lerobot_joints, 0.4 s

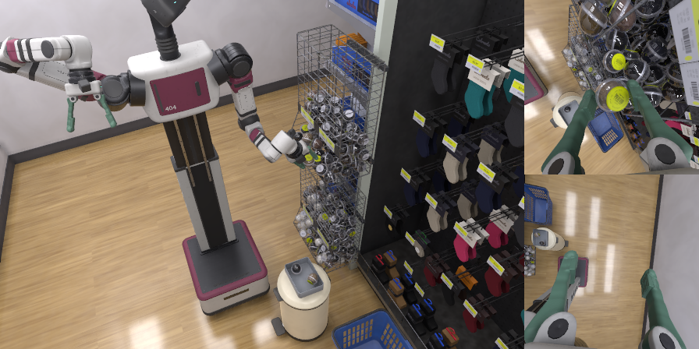R joints 45 127 134 -57 88 53, 252 -280 1382, 41 -16 -90, -16 -98 10, 100. L joints -12 5 110 -30 -107 -15, 224 410 951, -19 56 -81, 14 83 54, 48. Torso joints 930. Camera 1276 -99 1990, -70 21 -69, 36 93 -9
{"right_j1.pos": 44.8, "right_j2.pos": 127.0, "right_j3.pos": 133.6, "right_j4.pos": -56.7, "right_j5.pos": 87.8, "right_j6.pos": 53.3, "right_grip.pos": 100, "left_j1.pos": -12.0, "left_j2.pos": 5.2, "left_j3.pos": 109.5, "left_j4.pos": -30.3, "left_j5.pos": -106.7, "left_j6.pos": -14.5, "left_grip.pos": 48, "t1.pos": 930.5}

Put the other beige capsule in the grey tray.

{"right_j1.pos": 44.7, "right_j2.pos": 127.0, "right_j3.pos": 133.6, "right_j4.pos": -56.7, "right_j5.pos": 87.7, "right_j6.pos": 53.2, "right_grip.pos": 100, "left_j1.pos": -0.9, "left_j2.pos": -3.1, "left_j3.pos": 89.1, "left_j4.pos": -36.8, "left_j5.pos": -96.3, "left_j6.pos": -23.8, "left_grip.pos": 44, "t1.pos": 930.5}
